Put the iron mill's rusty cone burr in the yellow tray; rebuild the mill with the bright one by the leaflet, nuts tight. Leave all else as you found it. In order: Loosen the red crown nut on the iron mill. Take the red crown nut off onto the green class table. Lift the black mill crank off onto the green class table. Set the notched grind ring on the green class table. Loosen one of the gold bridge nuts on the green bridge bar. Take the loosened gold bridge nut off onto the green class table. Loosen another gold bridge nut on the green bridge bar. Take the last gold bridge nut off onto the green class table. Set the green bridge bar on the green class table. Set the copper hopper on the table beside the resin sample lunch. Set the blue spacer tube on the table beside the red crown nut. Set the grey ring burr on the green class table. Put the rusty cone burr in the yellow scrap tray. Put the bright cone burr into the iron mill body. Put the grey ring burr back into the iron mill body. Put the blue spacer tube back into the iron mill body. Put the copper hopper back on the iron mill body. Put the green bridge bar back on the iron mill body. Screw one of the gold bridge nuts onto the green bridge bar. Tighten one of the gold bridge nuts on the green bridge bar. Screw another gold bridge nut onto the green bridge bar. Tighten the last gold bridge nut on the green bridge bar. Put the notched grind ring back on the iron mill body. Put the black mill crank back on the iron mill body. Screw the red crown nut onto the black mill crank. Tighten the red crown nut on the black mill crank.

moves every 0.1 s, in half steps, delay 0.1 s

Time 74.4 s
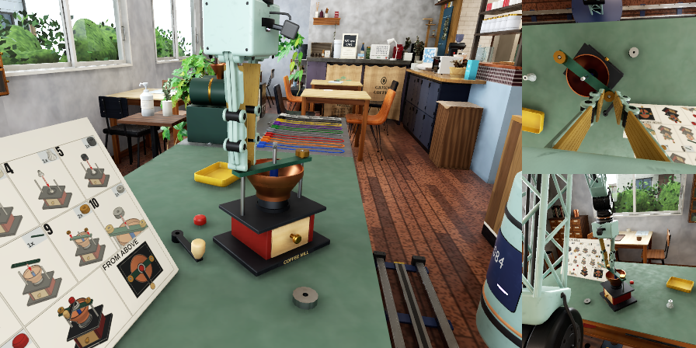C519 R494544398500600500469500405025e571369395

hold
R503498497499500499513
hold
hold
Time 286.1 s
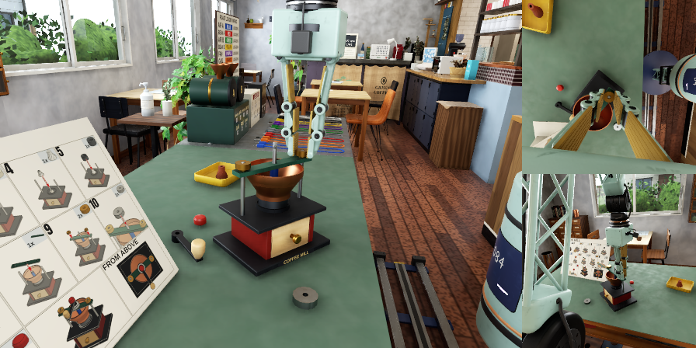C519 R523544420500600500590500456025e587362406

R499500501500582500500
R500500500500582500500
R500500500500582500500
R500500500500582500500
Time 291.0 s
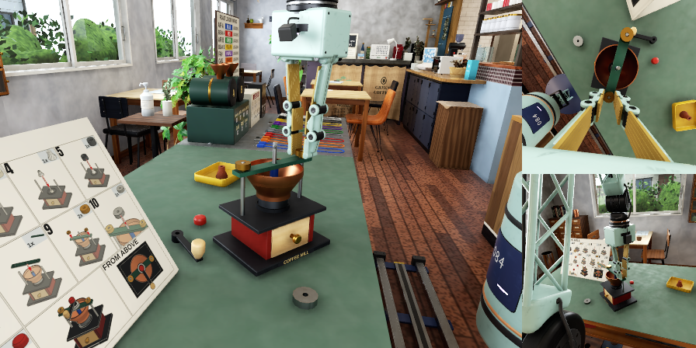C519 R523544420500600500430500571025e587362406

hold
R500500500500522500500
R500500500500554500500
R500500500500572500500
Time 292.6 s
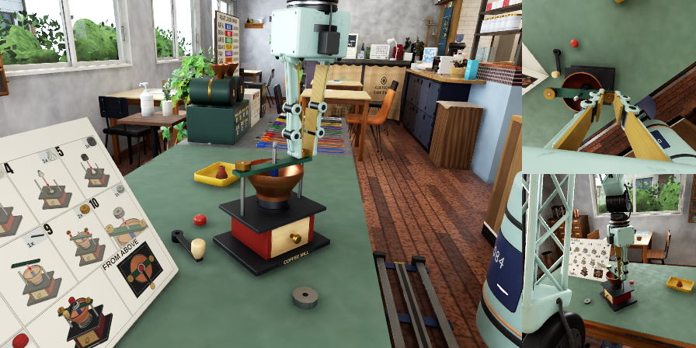C519 R523544420500600500588500548025e587362406

R499500499500578500500
R499500499500578500500
R499500499500578500500
R499500499500578500500
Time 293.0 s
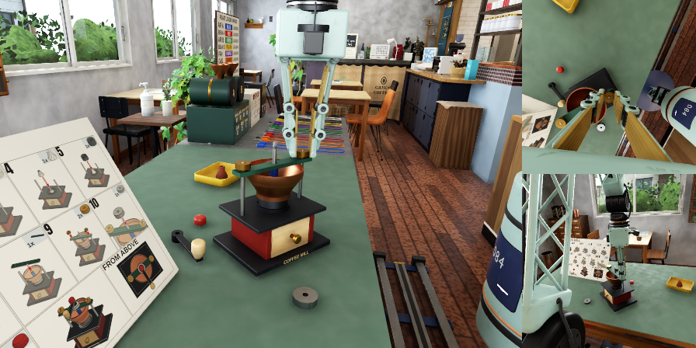C519 R523544420500600500600500492025e587362406

R499500499499578501500
R499500499499578501500
R499500501500578500500
R499500501500558500500
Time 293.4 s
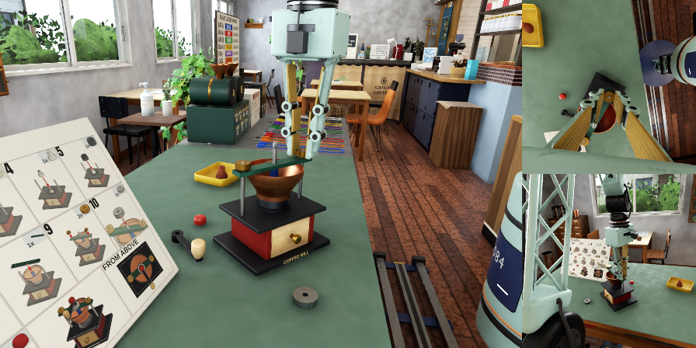C519 R523544420500600500580500440027e587362406

R500500500500526500500
hold
hold
R500500500500500500518
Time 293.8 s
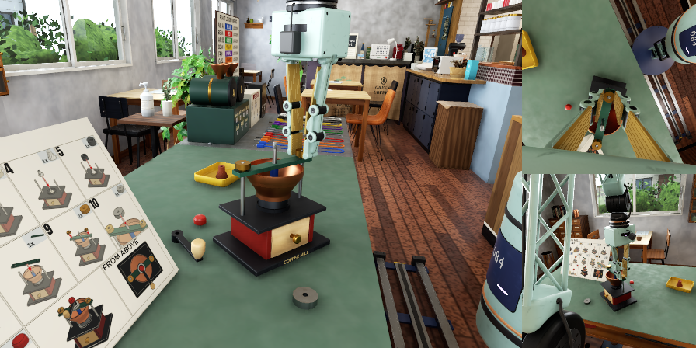C519 R523544420500600500568500427027e587362406

hold
hold
hold
R500496500
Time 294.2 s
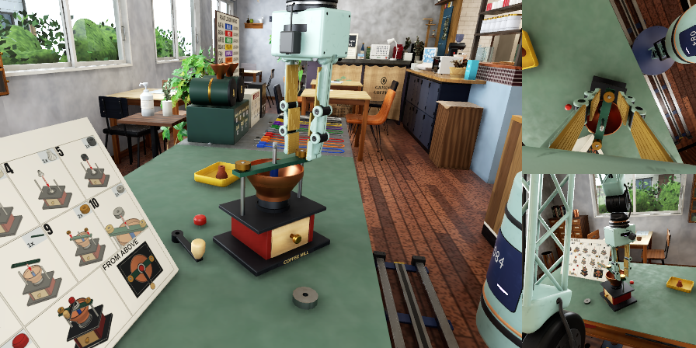C519 R523544420500600500568500427045e587362406

R500482500
R499464499500498500500
R500444494500492500500
R500438483500484500503
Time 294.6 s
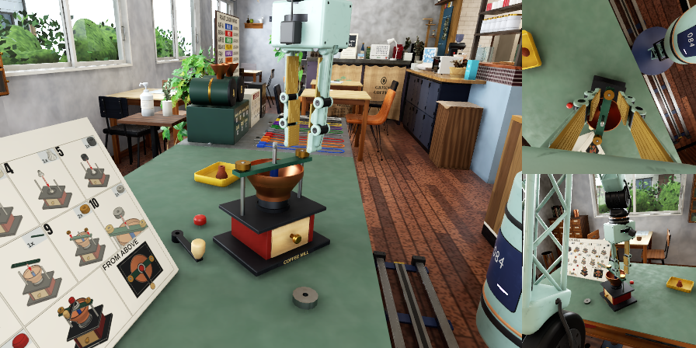C519 R523539420500600500569500427045e590360405

R499454463500478500500
R496482441500476500505
R494512420499474499500
R496530405499474499500
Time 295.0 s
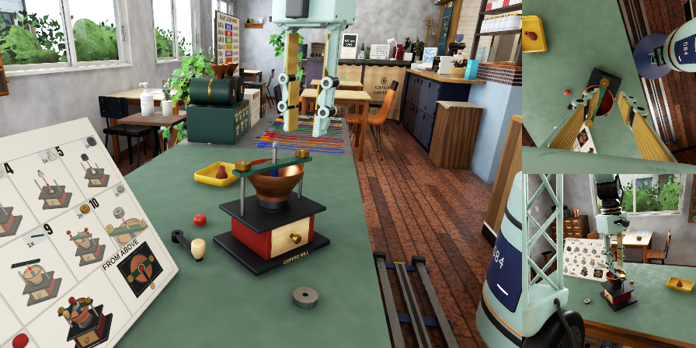C519 R523531410499600501579501439050e599357400

R495540398499476499500
R498542398497476500505
R496544400494474500500
R495548404494474500500
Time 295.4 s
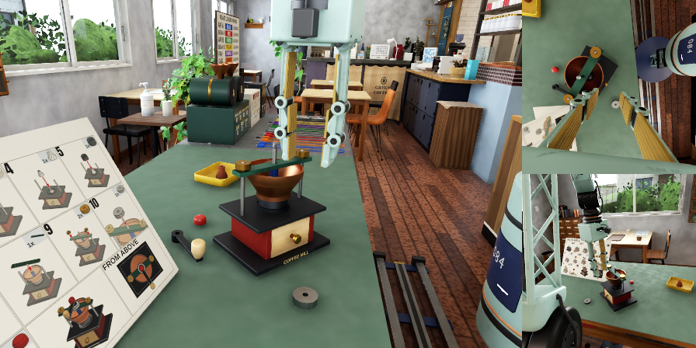C519 R522540389500600503589501455055e592359391

R496558411494474500500
R497572419494472500503
R497586436494472500500
R500592453494472500500
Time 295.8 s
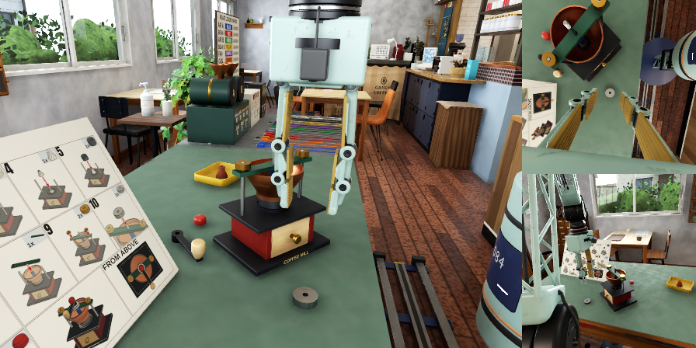C519 R521553371500600503597500474058e580365380

R501590473493476502500
R501578487494480503500
R500558497
R501536499497496500500
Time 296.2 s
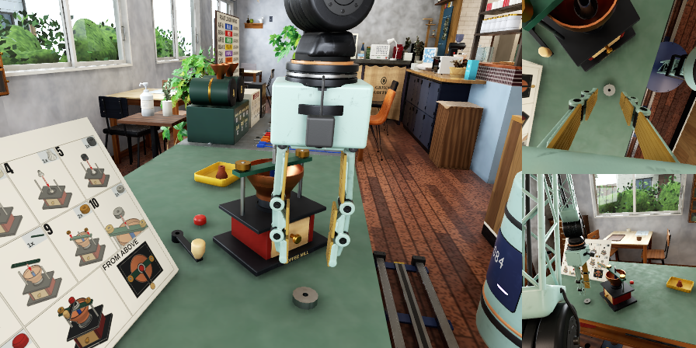C519 R520571366500600501600500490058e562375374

R503516500
R500504500499500501500
hold
R500500500
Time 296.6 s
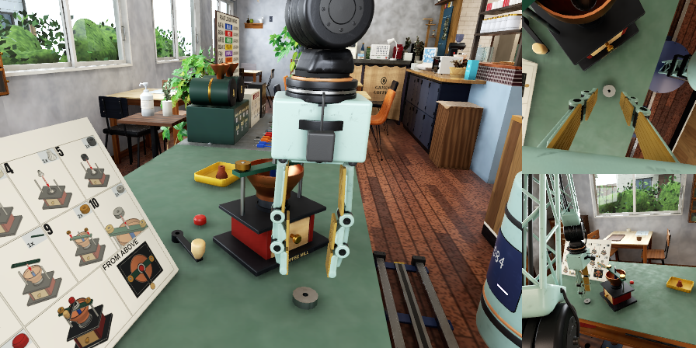C519 R521574366500600500600500491058e558378373

R500504500
R500516500
R500534500
R500550500
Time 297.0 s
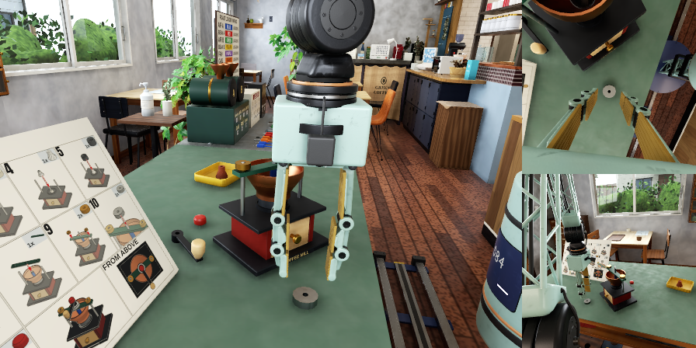C519 R521576366500600500600500491058e557379373

R500556500
R500546500
R500530500
R501512501
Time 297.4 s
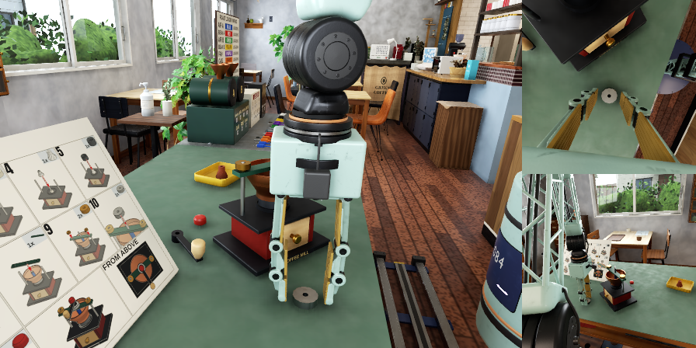C519 R521587366501600500600499491058e547387371

hold
hold
R500500500500500500460
R500500500500500500460
R500500500500500500460
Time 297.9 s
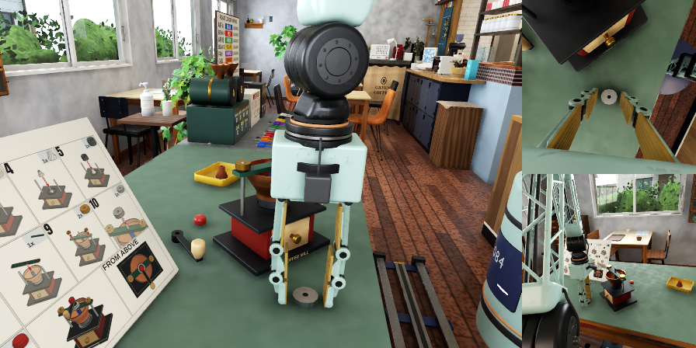C519 R521588366500600500600500491058e545388371

hold
R500500500500500500460
R500500500500500500490
R500500500500500500490
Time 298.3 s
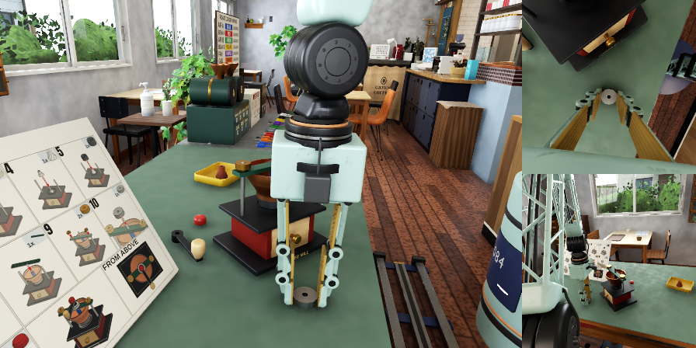C519 R521588366500600500600500491038e545388371

R500500500500500500490
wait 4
R500484500
R500466500500496500500
R499438504500488500500
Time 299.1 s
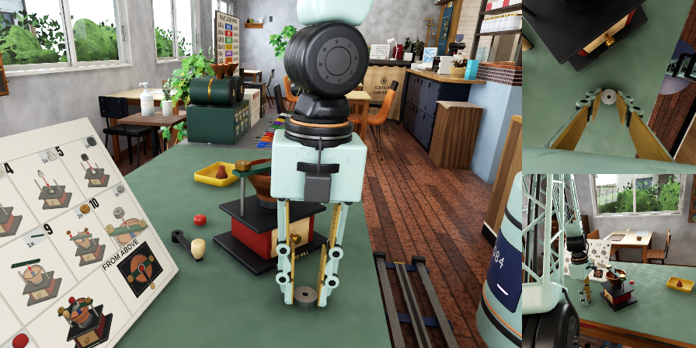C519 R521587366500600500600500491038e546387371

R496420510500482500500
R493406524501476499500
R488404538501474499500
R484408554500474497500
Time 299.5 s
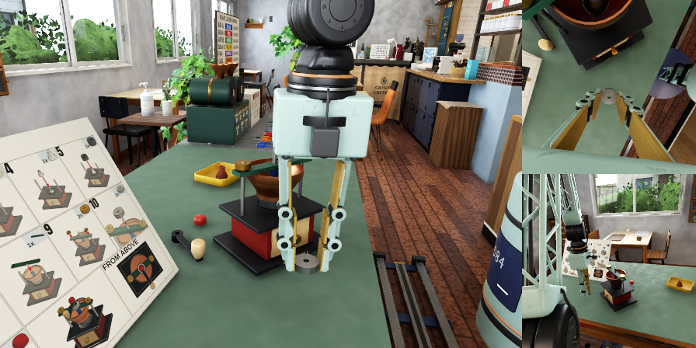C519 R520571368499600500600501504038e561375376

R483414564500474497500
R480420570501474499500
R479422571503474500500
R479422571503474500500
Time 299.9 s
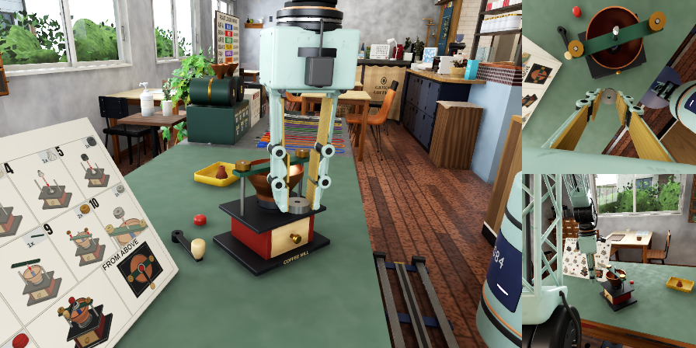C519 R517552381500600498597500524038e577366387

R480422573504474498500
R478422573506476500500
R479426571506476500500
R483436564504478498500
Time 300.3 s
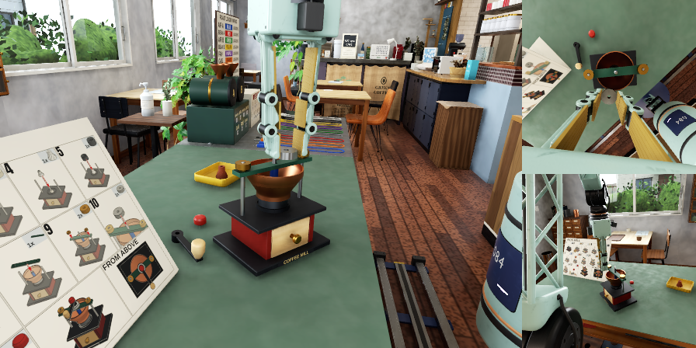C519 R512535396500600498591501542038e589360394

R486456553503480500500
R487490537503480500500
R492520523503482500500
R493536510503488500500
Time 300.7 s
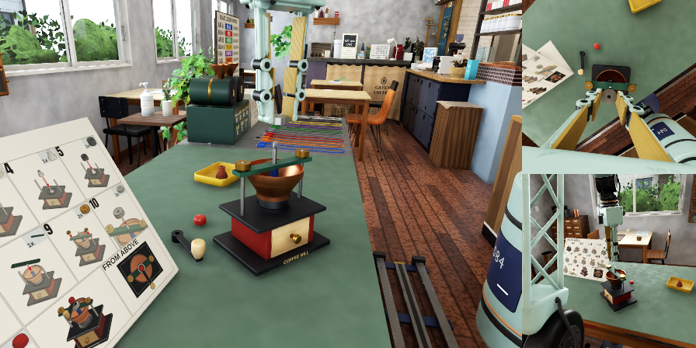C519 R510525408500600498583501556038e594358398

R500532503
R500518500
hold
hold
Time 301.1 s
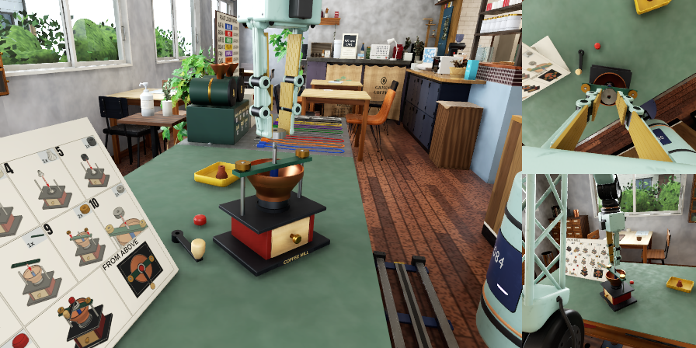C519 R509532409500600500580500560038e589361399

hold
R501506501
R501510501
R501516501
